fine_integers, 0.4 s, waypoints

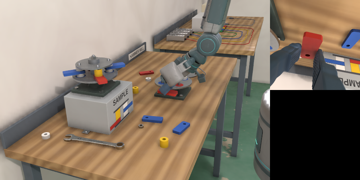R 513 -15 84, 64 1 -77, 5 100 5, 29. Camera 174 982 530, 39 -84 -39, -91 -40 -4
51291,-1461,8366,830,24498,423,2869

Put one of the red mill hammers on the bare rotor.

50280,-6902,13526,6058,23661,-1371,1643
